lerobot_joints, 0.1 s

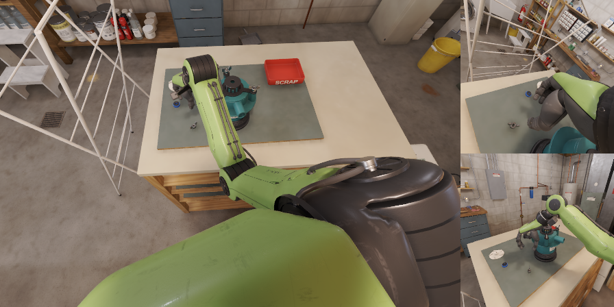R joints 28 -9 98 -88 -12, 604 -76 170, 3 2 -100, 97 23 4, 40, tips 15 19 124, 24 74 125, 6 74 125, -10 40 66. Torso joints 820. Base. Head -24 63. Camera 108 -25 695, 41 -18 -89, -40 -92 0
{"j1.pos": 27.6, "j2.pos": -9.0, "j3.pos": 98.1, "j4.pos": -87.6, "j5.pos": -11.8, "grip.pos": 42, "thumb_x.pos": 15.2, "thumb_y.pos": 18.9, "thumb_z.pos": 124.0, "index_x.pos": 24.0, "index_y.pos": 74.4, "index_z.pos": 125.2, "middle_x.pos": 6.1, "middle_y.pos": 74.3, "middle_z.pos": 125.3, "ring_x.pos": -9.7, "ring_y.pos": 40.0, "ring_z.pos": 65.8, "t1.pos": 820.3, "forward.pos": 0.0, "left.pos": 0.0, "turn_left.pos": 0.0, "pan.pos": -23.7, "tilt.pos": 63.1}

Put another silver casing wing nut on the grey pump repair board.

{"j1.pos": 32.9, "j2.pos": -6.8, "j3.pos": 100.8, "j4.pos": -95.2, "j5.pos": -8.0, "grip.pos": 43, "thumb_x.pos": 15.1, "thumb_y.pos": 18.7, "thumb_z.pos": 124.0, "index_x.pos": 23.9, "index_y.pos": 74.3, "index_z.pos": 124.9, "middle_x.pos": 6.1, "middle_y.pos": 74.4, "middle_z.pos": 125.3, "ring_x.pos": -9.8, "ring_y.pos": 40.0, "ring_z.pos": 65.5, "t1.pos": 820.3, "forward.pos": -0.1, "left.pos": 0.0, "turn_left.pos": 0.0, "pan.pos": -23.7, "tilt.pos": 63.1}
